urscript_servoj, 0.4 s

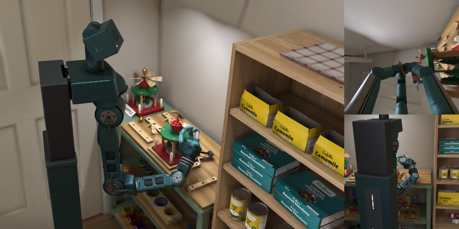R joints 18 -5 109 133 -55 136, 443 101 201, 28 91 29, -58 40 -71, 0, tips 0 -7 152, 10 6 152, -5 3 152. Torso joints 543. Base. Camera -140 -1405 1193, 27 82 -50, 96 -29 4
servoj([0.3077, -0.0806, 1.8954, 2.3189, -0.9541, 2.3820])
rq_move(255)
set_thumb([0.000, -0.007, 0.152])
set_index([0.010, 0.006, 0.152])
set_middle([-0.005, 0.003, 0.152])
set_torso([0.543])
set_base([0.000, 0.000, 0.0000])

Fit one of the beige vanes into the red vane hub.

servoj([0.3076, -0.0809, 1.8937, 2.3203, -0.9557, 2.3804])
set_thumb([0.000, -0.005, 0.148])
set_index([0.002, 0.001, 0.146])
set_middle([0.000, 0.000, 0.146])
set_base([0.000, 0.000, -0.0004])
